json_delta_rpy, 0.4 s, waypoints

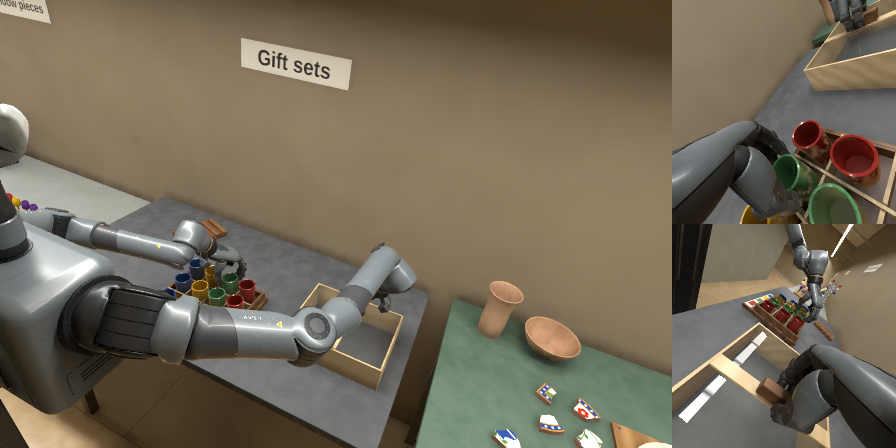R 573 -432 928, -1 4 -100, 2 100 4, 17, tips 17 31 124, 25 65 124, 6 64 125, -13 40 66. L 555 -33 909, 1 1 -100, -88 47 -1, 43, tips 17 -16 124, 26 -77 125, 6 -75 124, -14 -43 58. Base. Camera -206 -624 1737, 80 27 -53, 39 -91 12

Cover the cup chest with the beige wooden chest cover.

{"right": {"position": {"x": 0.2, "y": 0.2, "z": -0.7}, "grip": 0.00, "thumb": {"thumb_x": 0.8, "thumb_y": 15.5, "thumb_z": -4.3}, "index": {"index_x": -0.4, "index_y": -8.7, "index_z": -1.6}, "middle": {"middle_x": 0.0, "middle_y": -9.1, "middle_z": -2.3}, "ring": {"ring_x": 0.0, "ring_y": 0.0, "ring_z": -1.0}}, "left": {"position": {"x": 0.3, "y": 0.6, "z": 0.2}, "grip": 0.56, "thumb": {"thumb_x": 0.0, "thumb_y": 5.8, "thumb_z": 0.0}, "index": {"index_x": 1.1, "index_y": -6.3, "index_z": 0.0}, "middle": {"middle_x": 0.0, "middle_y": -7.9, "middle_z": 0.0}, "ring": {"ring_x": 0.0, "ring_y": 1.0, "ring_z": 1.0}}, "base": {"forward": -0.1, "left": 0.0, "turn_left": 0.0}}
